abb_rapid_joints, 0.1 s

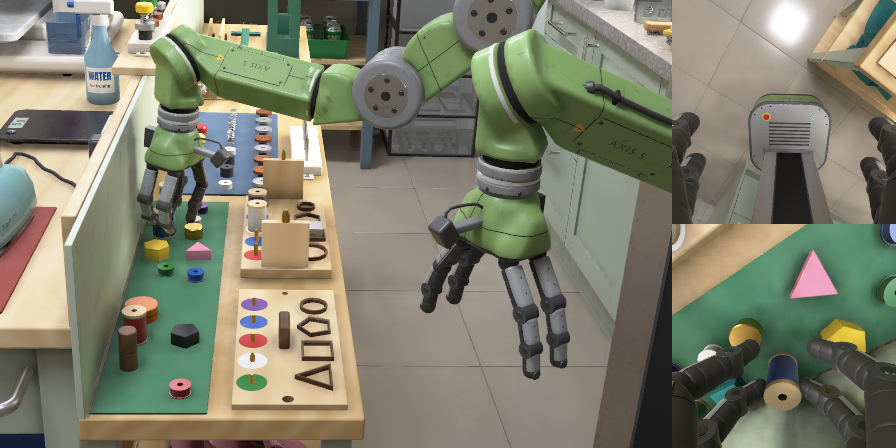R joints 51 26 10 63 142 113 63, 415 -615 45, 5 -8 -100, 87 49 1, 36, tips 18 -26 146, 18 26 147, -18 18 147, -18 -21 147. L joints -27 -37 84 64 121 146 -121, 387 38 162, 0 0 -100, 0 -100 0, 126, tips 18 74 147, 18 -74 147, -18 -74 147, -18 74 147. Torso joints 759. Base. Camera 1023 626 636, -55 -74 -40, -81 58 4
T_ROB_R: MoveAbsJ [51.0,25.8,9.9,62.5,142.3,112.9,62.9], vmax, fine, tool0;
T_ROB_R: g_MoveTo 35.6;
T_ROB_R: Set_thumb [18.4,-25.8,146.5];
T_ROB_R: Set_index [18.4,25.8,146.6];
T_ROB_R: Set_middle [-18.4,17.7,147.1];
T_ROB_R: Set_ring [-18.4,-20.8,147.2];
T_ROB_L: MoveAbsJ [-27.4,-36.9,84.4,64.3,121.4,146.1,-121.3], vmax, fine, tool0;
T_ROB_L: g_MoveTo 126.1;
T_ROB_L: Set_thumb [18.4,74.0,146.6];
T_ROB_L: Set_index [18.4,-74.1,146.5];
T_ROB_L: Set_middle [-18.4,-74.1,146.5];
T_ROB_L: Set_ring [-18.4,74.1,146.5];
Set_torso [759.5];
Set_base [0.0,0.0,0.0];

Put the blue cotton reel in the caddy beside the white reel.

T_ROB_R: MoveAbsJ [51.0,19.6,15.5,69.6,136.7,122.7,59.3], vmax, fine, tool0;
T_ROB_R: g_MoveTo 36.1;
T_ROB_R: Set_index [18.4,26.6,147.0];
T_ROB_R: Set_middle [-18.4,1.3,140.5];
T_ROB_R: Set_ring [-18.4,-4.0,141.3];
T_ROB_L: MoveAbsJ [-27.4,-37.1,84.4,64.5,121.4,146.1,-121.3], vmax, fine, tool0;
Set_base [0.1,0.0,0.0];
